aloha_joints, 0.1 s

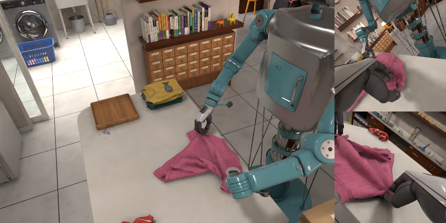R joints 15 30 -41 110 12 -63 43, 421 -128 25, -3 15 -99, 99 14 0, 0, tips 16 43 122, 17 57 125, 4 52 122. L joints 49 23 -38 47 83 -92 -106, 474 208 33, -4 -9 -99, 38 92 -10, 38, tips 15 -20 124, 21 -73 125, 4 -73 125. Torso joints 373. Base. Camera 875 715 899, -24 -75 -61, -93 36 -7
[0.858, 0.397, -0.671, 0.819, 1.445, -1.599, -1.855, 0.39, 0.015, -0.020, 0.124, 0.021, -0.073, 0.125, 0.004, -0.073, 0.125, 0.256, 0.525, -0.715, 1.919, 0.213, -1.094, 0.756, 0.00, 0.016, 0.043, 0.122, 0.017, 0.057, 0.125, 0.004, 0.052, 0.122, 0.373, 0.000, 0.000, 0.000]

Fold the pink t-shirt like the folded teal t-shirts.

[0.860, 0.415, -0.678, 0.843, 1.420, -1.582, -1.842, 0.39, 0.015, -0.020, 0.124, 0.021, -0.074, 0.126, 0.004, -0.073, 0.125, 0.256, 0.525, -0.715, 1.920, 0.212, -1.094, 0.757, 0.00, 0.019, 0.064, 0.111, 0.020, 0.039, 0.118, 0.004, 0.048, 0.120, 0.373, 0.000, 0.000, 0.000]
